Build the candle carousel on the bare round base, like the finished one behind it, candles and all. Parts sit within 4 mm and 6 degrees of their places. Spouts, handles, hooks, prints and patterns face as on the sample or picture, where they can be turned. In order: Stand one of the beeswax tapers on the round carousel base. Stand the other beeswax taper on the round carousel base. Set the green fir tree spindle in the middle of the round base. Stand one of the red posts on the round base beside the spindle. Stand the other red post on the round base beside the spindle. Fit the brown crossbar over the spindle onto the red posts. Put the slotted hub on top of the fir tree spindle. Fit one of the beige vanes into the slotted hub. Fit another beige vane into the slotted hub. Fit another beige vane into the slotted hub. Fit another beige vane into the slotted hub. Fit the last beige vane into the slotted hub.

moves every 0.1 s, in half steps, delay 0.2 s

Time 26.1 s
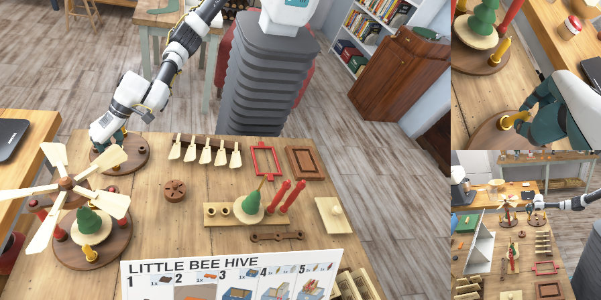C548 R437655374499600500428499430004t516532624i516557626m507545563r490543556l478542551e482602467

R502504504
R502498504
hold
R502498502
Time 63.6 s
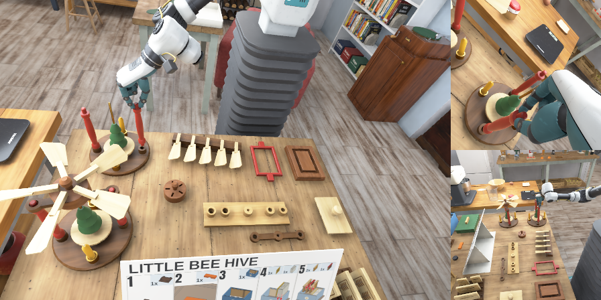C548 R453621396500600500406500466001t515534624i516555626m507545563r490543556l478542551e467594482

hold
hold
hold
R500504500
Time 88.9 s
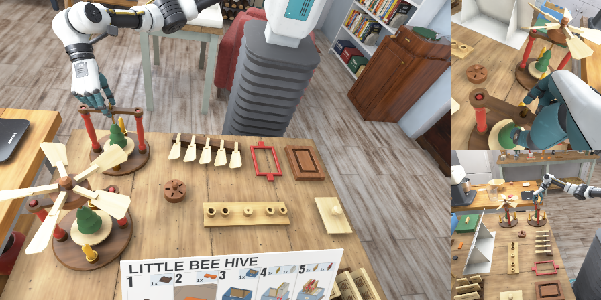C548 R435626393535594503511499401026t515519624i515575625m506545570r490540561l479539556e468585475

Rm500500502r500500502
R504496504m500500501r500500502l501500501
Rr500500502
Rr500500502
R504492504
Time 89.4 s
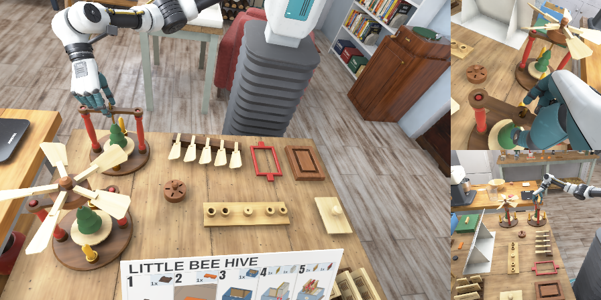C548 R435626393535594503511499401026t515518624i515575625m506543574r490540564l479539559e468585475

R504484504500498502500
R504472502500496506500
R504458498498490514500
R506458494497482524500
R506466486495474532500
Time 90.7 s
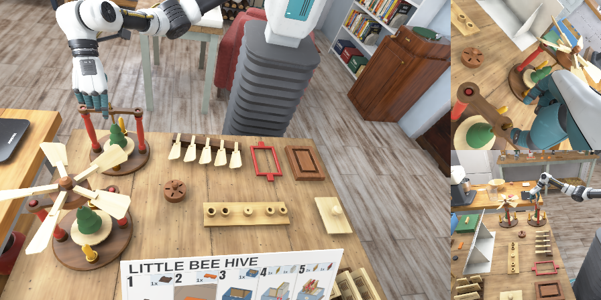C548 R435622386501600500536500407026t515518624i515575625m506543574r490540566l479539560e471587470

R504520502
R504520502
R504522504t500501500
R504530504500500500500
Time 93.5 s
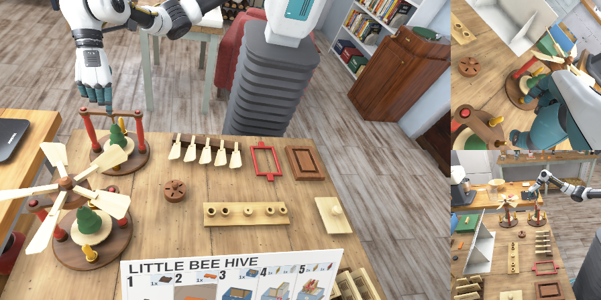C548 R441614383500600500533500406030t515516625i515578625m506544574r490540566l479539560e473587469

R599572456500508500500
R595576458500508500500
R593580458498508500500
R587580456498506500500
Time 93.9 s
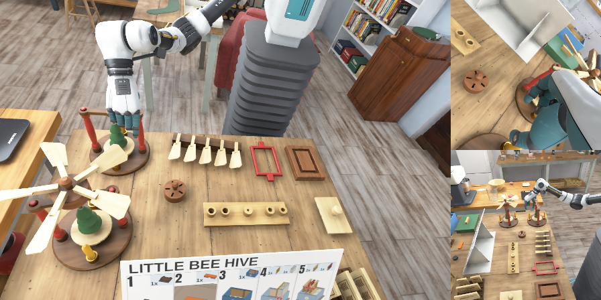C548 R457624376500600501530501405030t515516625i515578625m506544574r490540566l479539560e483599466

R583582454498506500500
R575576454498506500500
R561566459498506500500
R547554467500506502500
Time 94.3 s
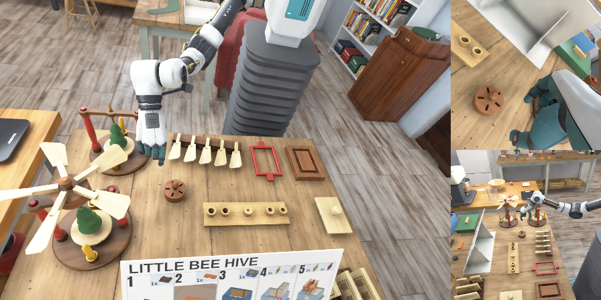C548 R477643365500600500524500403030t515516625i515578625m506544574r490540566l479539560e498608461

R532536479
R520522490500502500500
R508508496
hold
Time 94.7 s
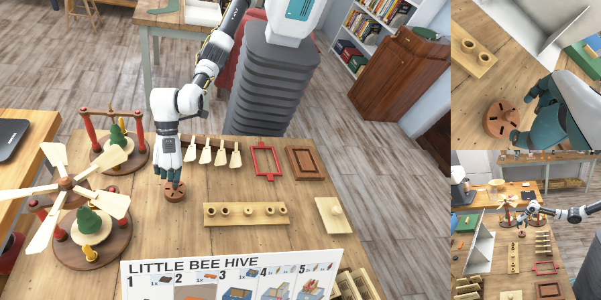C548 R487655358500600500521500402030t515516625i515578625m506544574r490540566l479539560e509609456

hold
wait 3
R500496502
hold
hold
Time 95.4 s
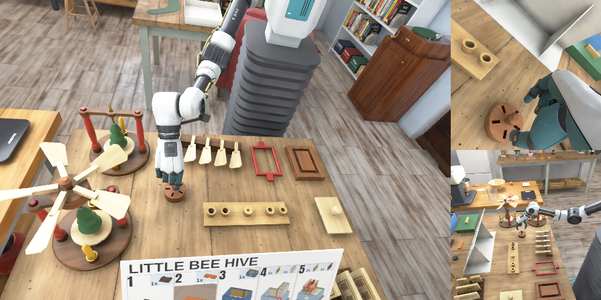C548 R488657357500600500520500402030t515516625i515578625m506544574r490540566l479539560e510609455

hold
R502508502t500506500i500495500
R502520502
R504530502t500506500i500495500
R502530500t500505500i500495500
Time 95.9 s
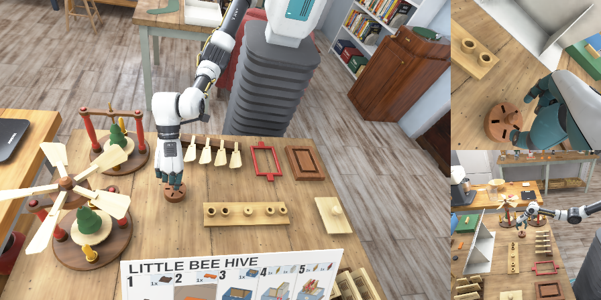C548 R488657357500600500520500402028t515517625i515577625m506544574r490540566l479539560e510609455

R502524502t500505500i500495500
R502512502t500505500i500494500
R502504502t500505500i500494500
Rt499505500i500494500
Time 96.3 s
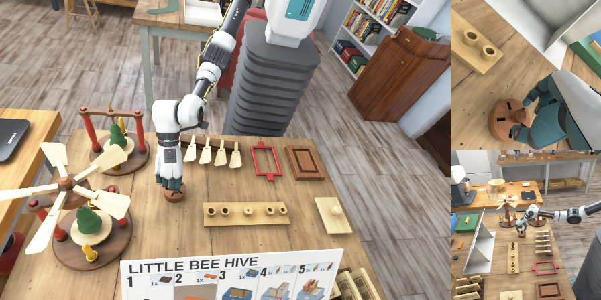C548 R488664357500600500520500402018t515524625i515570626m506544574r490540566l479539560e511608454

Rt499505500i500494500
Rt500505500i501494500
Rt500502499i500497499
Rt501508497i501492497m500500499r500500499l500501499
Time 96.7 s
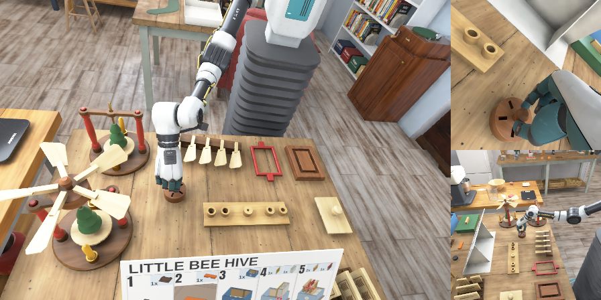C548 R488665357500600500520500402009t515530625i515563626m506544574r490540566l479539560e511608454

Rt501515495i502486495m500500497r500500497l500500497
Rt502519494i503483494l501500497
Rm500500497r500500497l501500497
Rm500500497r500500497l501501497
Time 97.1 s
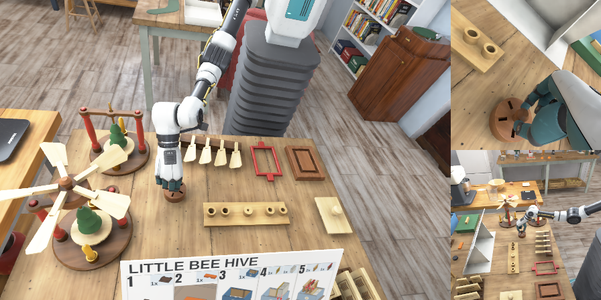C548 R488665357500600500520500402007t515531624i515561625m506544573r490540565l479539558e511608454

Rm500500497
R502490504m500500497r500500497l500500498
R500480506500504500500m500500497l500500498
R490462510500510500500m500500497r500501497l500500498
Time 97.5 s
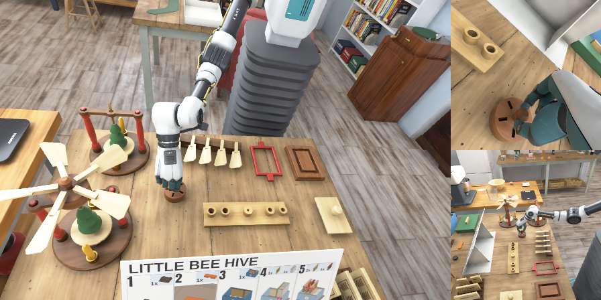C548 R488665357500600500520500402006t515531624i516561625m507544569r490540561l479540555e511608454

R478442516500518502500
R465416525502524502500m500500497l500501499
R455396531504532500500r499501499l500501499
R447382537504538498500
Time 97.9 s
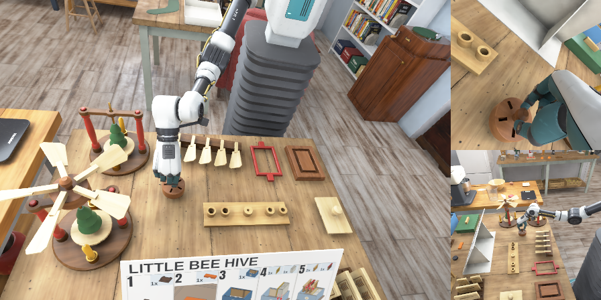C548 R486659359500600500514500401006t515531624i516561625m507544566r490541558l479540552e509610457

R443380541502544498500m500501499r500501499l500501499
R439384547502546500500
R437386549500548500500
R433386551500552502500
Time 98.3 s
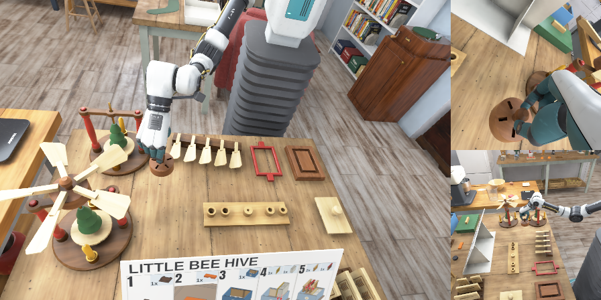C548 R475638365501600502489502401007t515531624i516561625m507544563r490542557l478541551e502610461

R431388553498554502500
R429396555498552502500
R429406555500550502500
R429428553502548502500
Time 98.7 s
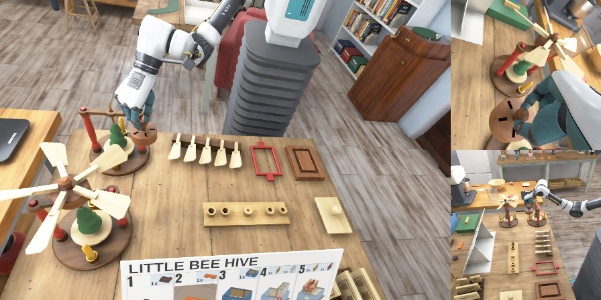C548 R461616375501600501455501411007t515531624i516561625m507545563r490542556l478542551e492606464

R431452553502546500500
R435482551502542500500
R441502545500538500500
R453514537500530502500
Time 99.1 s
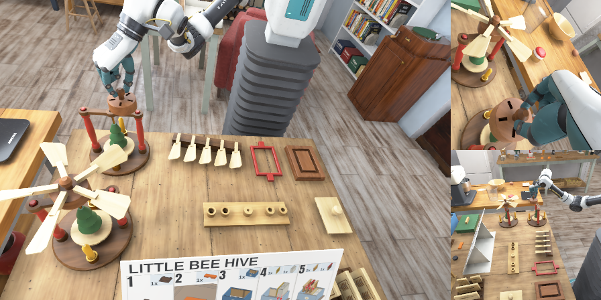C548 R446602386500600501428501431007t515531624i516561625m507545563r490542556l478542551e484599465

R469512527498522502500
R486506516498512500500
R496498508
hold
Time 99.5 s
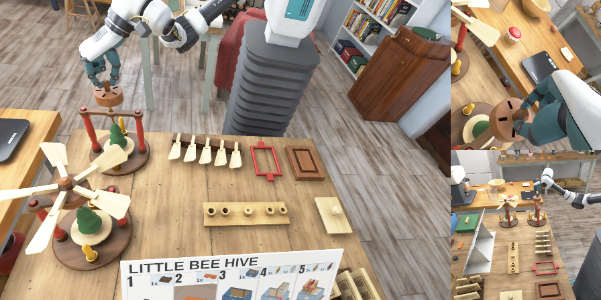C548 R436604393500600500414500448007t515531624i516561625m507545563r490542556l478542551e479598471

R502496500500500502500
Rt503517494r499501499
hold
R504496502
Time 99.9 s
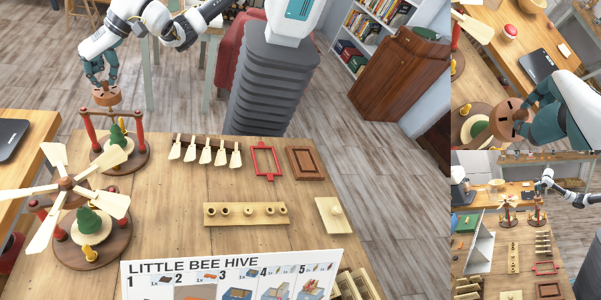C548 R435604393500600500413500450007t515531624i516561625m507545563r490542556l478542551e478598472

R504500504500504500500
R504504504500506500500
R504508502500508500500
R504510502500508502500
